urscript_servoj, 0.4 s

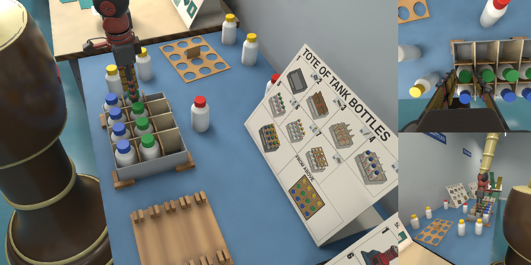R joints 15 5 65 99 6 9 -19, 387 -89 126, 2 1 -100, -1 -100 -1, 45. Torso joints 375. Base. Camera 322 -855 777, 22 63 -75, 94 -34 0
servoj([0.2576, 0.0901, 1.1396, 1.7351, 0.0964, 0.1544, -0.3396])
rq_move(169)
set_torso([0.375])
set_base([0.000, 0.000, 0.0000])

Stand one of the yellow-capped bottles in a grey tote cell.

servoj([0.2254, 0.0253, 1.1062, 1.8027, 0.0752, 0.1846, -0.2861])
rq_move(161)
set_base([0.000, 0.000, 0.0001])
